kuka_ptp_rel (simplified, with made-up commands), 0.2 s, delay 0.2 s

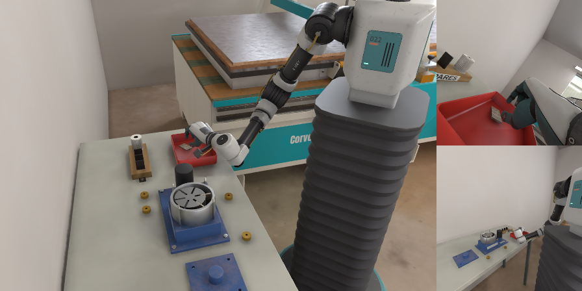R joints -17 29 80 -45 -99 118, 178 -602 51, -23 -65 -72, -25 -68 69, 9, tips 15 30 124, 15 64 125, 7 43 73, -10 40 66, -22 40 59. Torso joints 457. Base. Camera 1114 103 754, -72 -44 -53, -52 86 -1

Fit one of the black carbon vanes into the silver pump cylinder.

GRIP(8.9)
SET_little({little_x 0.0, little_y -1.0, little_z 1.2})
